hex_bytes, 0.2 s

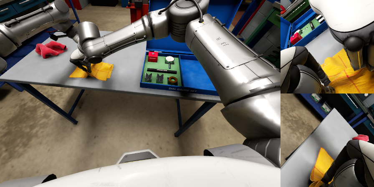R -298 403 451, 2 98 18, -99 0 14, 0, tips 16 37 134, 18 53 135, 7 49 67, -12 47 60. L -284 404 546, 0 100 0, -99 0 14, 0, tips 18 -46 133, 17 -62 135, 7 -48 69, -11 -46 61. Base. Head -8 54. Camera 1271, 0 81 59, 100 0 0

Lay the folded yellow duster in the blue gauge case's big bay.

7E680077A800800800FFF8008008008008008008008008008008008008017FF76E800800800FFF800800800800800800800800800800800800800800800800800
